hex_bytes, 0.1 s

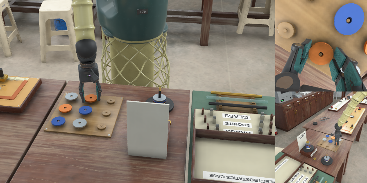R -207 898 1308, 0 100 0, -98 0 -19, 53. Base. Camera 935, 0 56 83, 100 0 0

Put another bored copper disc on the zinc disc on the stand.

7FC7F578D800800800987800800800
